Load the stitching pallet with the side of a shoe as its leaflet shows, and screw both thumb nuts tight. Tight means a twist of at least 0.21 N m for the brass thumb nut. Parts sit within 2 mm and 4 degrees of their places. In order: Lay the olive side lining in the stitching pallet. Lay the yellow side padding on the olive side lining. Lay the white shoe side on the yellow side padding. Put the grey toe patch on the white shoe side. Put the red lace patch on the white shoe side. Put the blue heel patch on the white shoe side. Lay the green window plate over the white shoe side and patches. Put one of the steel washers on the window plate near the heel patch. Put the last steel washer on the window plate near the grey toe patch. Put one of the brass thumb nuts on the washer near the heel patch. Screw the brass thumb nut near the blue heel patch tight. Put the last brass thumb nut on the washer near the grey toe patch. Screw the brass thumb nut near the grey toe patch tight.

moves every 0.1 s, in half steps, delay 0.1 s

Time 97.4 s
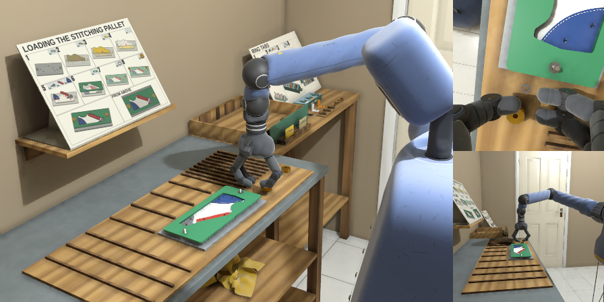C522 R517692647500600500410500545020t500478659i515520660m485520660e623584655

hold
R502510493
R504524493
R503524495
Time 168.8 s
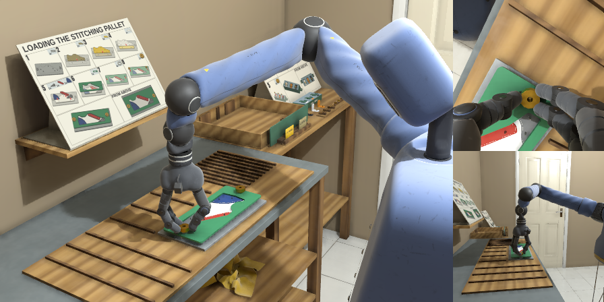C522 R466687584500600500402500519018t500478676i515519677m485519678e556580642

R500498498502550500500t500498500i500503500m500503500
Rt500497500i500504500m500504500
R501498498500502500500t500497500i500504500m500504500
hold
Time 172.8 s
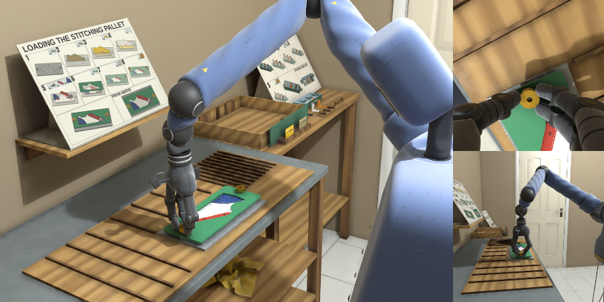C522 R466687584500600500456500590020t500478676i515519678m485520678e555548623

R499496496500576500500t500506498i500496499m500496499
R500496498500592500500t500508497i500494498m500495498
R498498499500598500500t500509497i500493498m500494498
R498498499500596500500t500510496i500492497m500493498e498524515
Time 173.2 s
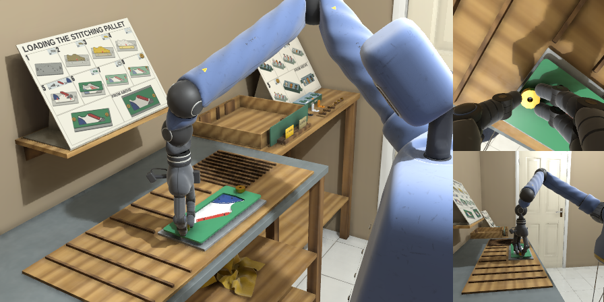C522 R466687584500600500514500599018t500479676i515519678m485519677e555552626

R498496499500596500500
R498496499500596500500t500510496
R500496500500596500500e497526513
R500496500502596500500
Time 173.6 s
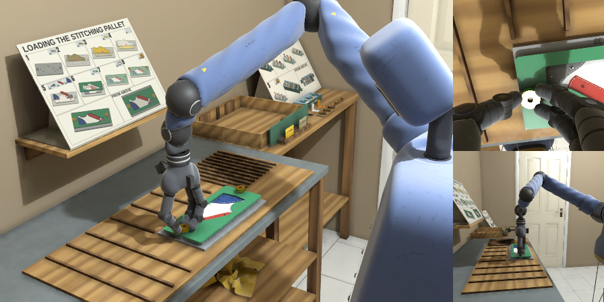C522 R465687584500600500577500563017t500479676i515518677m485519677e555558630

R500496500502596500500
R500498500500596500500e500526515
R500496500500596500500
R500496500500594500500e501522512
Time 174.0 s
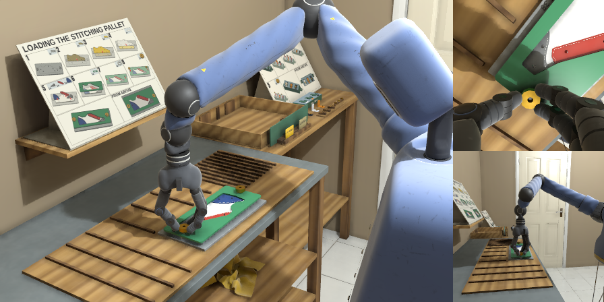C522 R465687584500600500600500495017t500479676i515519677m485519677e555562633

R502498500500588500500e501510506
R502496500500588500500e500504502
R502496500500592500500
R502496500500596500500e501520512
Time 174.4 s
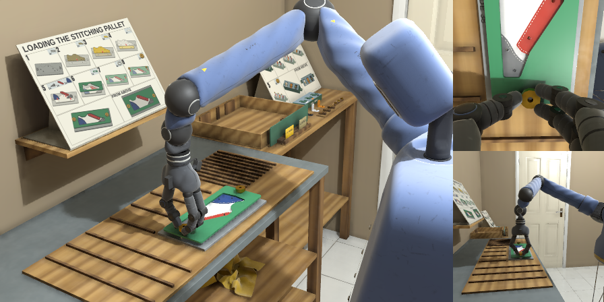C522 R465687585500600500573500432017t500479676i515519677m485519677e556564634

R501496498500594500500
R501498498500594498500
R501498498500594498500e500518508
R501496498502592500500
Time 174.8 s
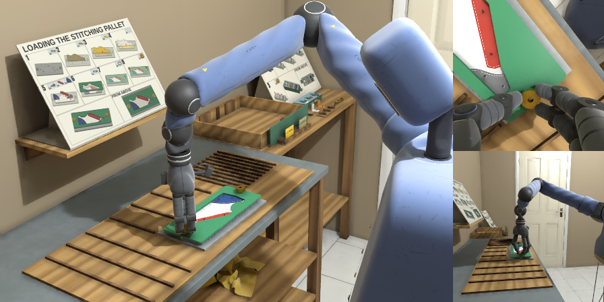C522 R466688585500600499510499400017t500480676i515519677m485519677e556569637

R501496498502592500500
R501498498500592500500e501524512
R501496498500592500500
R501496496500592500500e498518507
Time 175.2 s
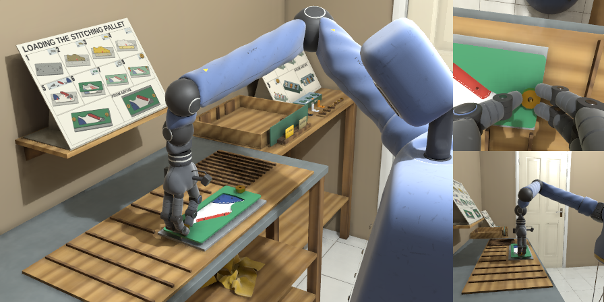C522 R466688585500600500442500418017t500480676i515519677m485519677e556573639

R501498496500594500500
R501496496500594500500e497518505
R501496498500592498500
R499498496500592500500t500507498i500495499m500495498
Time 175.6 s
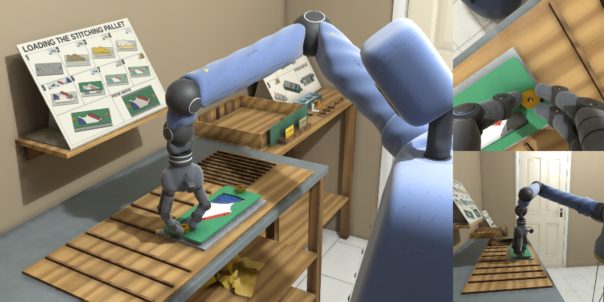C522 R466688584500600500403500476017t500479676i515519677m485519677e556576640

R499498496502592500500t500502500i500498500m500498500e498516507
R499496496502592500500t500499500i500501500m500501500
R499498496500564500500t500498500i500502500m500503500
R501498498500526500500t500497499i500504500m500504500
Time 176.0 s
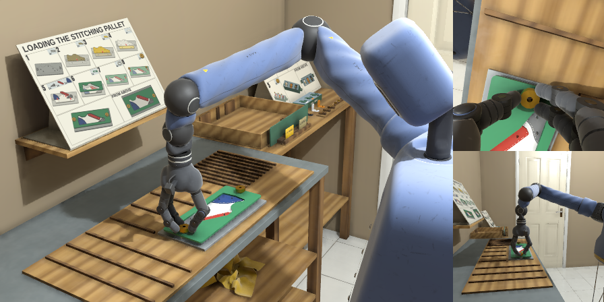C522 R466687584500600500410500543020t500477677i515519678m485520678e555579641

Rt500497499i500505500m500504500
hold
R501498498500498500500t500499500i500503500m500502500
R501498498500472500500t500499500m500502500e504492499
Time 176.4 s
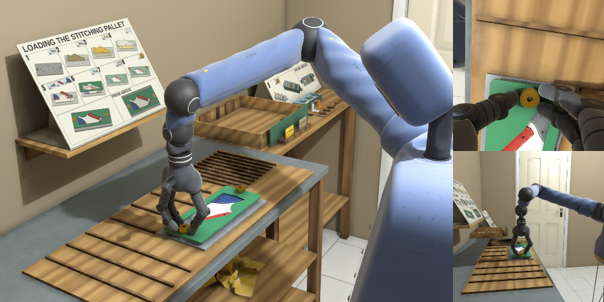C522 R466687584500600500412500548028t500474676i515524678m485524677e555580641

R502498500500434500500t500499501i500502500
R500496500500412500500t500498501m500502500
R500496500500406500500e503486495
R500496498500408500500
